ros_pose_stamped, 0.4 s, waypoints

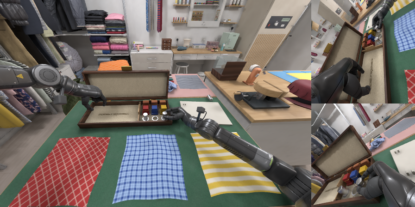R 575 -86 851, 18 94 -28, 98 -20 -2, 12, tips 15 27 125, 15 63 126, 7 44 69, -10 41 61, -22 40 55. L 569 259 927, 15 10 -98, -57 82 -1, 26, tips 15 -19 124, 15 -75 125, 6 -43 74, -10 -40 66, -21 -39 59. Base. Head -3 30. Camera 170 -4 1269, 77 -4 -64, -5 -100 1
right_pose: {position: {x: 0.5748, y: -0.0862, z: 0.8512}, orientation: {x: -0.623, y: -0.500, z: -0.460, w: 0.389}}
right_gripper: {position: 0.0116}
right_thumb: {thumb_x: 0.0152, thumb_y: 0.0268, thumb_z: 0.1249}
right_index: {index_x: 0.0154, index_y: 0.0630, index_z: 0.1259}
right_middle: {middle_x: 0.0069, middle_y: 0.0436, middle_z: 0.0690}
right_ring: {ring_x: -0.0097, ring_y: 0.0414, ring_z: 0.0607}
right_little: {little_x: -0.0216, little_y: 0.0401, little_z: 0.0549}
left_pose: {position: {x: 0.5691, y: 0.2587, z: 0.9273}, orientation: {x: -0.300, y: 0.950, z: 0.024, w: 0.085}}
left_gripper: {position: 0.0257}
left_thumb: {thumb_x: 0.0146, thumb_y: -0.0185, thumb_z: 0.1243}
left_index: {index_x: 0.0151, index_y: -0.0750, index_z: 0.1254}
left_middle: {middle_x: 0.0062, middle_y: -0.0435, middle_z: 0.0744}
left_ring: {ring_x: -0.0102, ring_y: -0.0401, ring_z: 0.0663}
left_little: {little_x: -0.0214, little_y: -0.0392, little_z: 0.0595}
base: {forward: 0.0000, left: 0.0000, turn_left: 0.000}
head: {pan: -0.051, tilt: 0.524}

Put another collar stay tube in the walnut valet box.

right_pose: {position: {x: 0.5747, y: -0.0870, z: 0.8510}, orientation: {x: -0.623, y: -0.500, z: -0.460, w: 0.388}}
right_gripper: {position: 0.0127}
right_thumb: {thumb_x: 0.0153, thumb_y: 0.0256, thumb_z: 0.1250}
right_index: {index_x: 0.0155, index_y: 0.0643, index_z: 0.1261}
right_middle: {middle_x: 0.0068, middle_y: 0.0435, middle_z: 0.0688}
right_ring: {ring_x: -0.0098, ring_y: 0.0415, ring_z: 0.0606}
right_little: {little_x: -0.0213, little_y: 0.0395, little_z: 0.0556}
left_pose: {position: {x: 0.5691, y: 0.2586, z: 0.9273}, orientation: {x: -0.300, y: 0.950, z: 0.024, w: 0.085}}
left_gripper: {position: 0.0255}
left_thumb: {thumb_x: 0.0148, thumb_y: -0.0189, thumb_z: 0.1243}
left_index: {index_x: 0.0151, index_y: -0.0746, index_z: 0.1254}
left_middle: {middle_x: 0.0061, middle_y: -0.0434, middle_z: 0.0744}
left_ring: {ring_x: -0.0104, ring_y: -0.0407, ring_z: 0.0664}
left_little: {little_x: -0.0211, little_y: -0.0392, little_z: 0.0595}
base: {forward: -0.0001, left: -0.0002, turn_left: 0.000}
